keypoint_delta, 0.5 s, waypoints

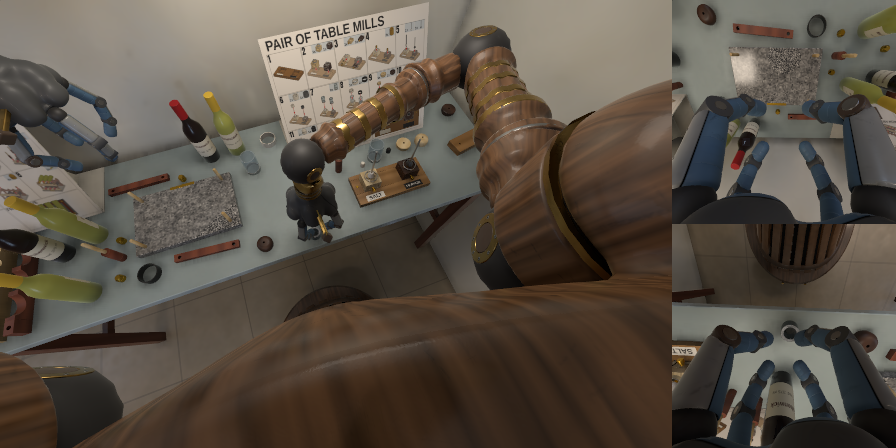R -57 664 286, 1 100 1, -92 1 39, 48, tips 0 -34 179, 34 0 179, 0 34 179, -34 0 179. L -521 428 356, 0 100 1, -42 1 -91, 76, tips 0 48 179, 48 0 179, 0 -48 179, -48 0 179. Base. Camera 1616, 0 92 38, 100 0 0

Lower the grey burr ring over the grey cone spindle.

R493529491502500497494498501t500500500i500500500m500500500r500500500 L501500500498499496502499504t500500500i500500500m500500500r500500500 B500500500
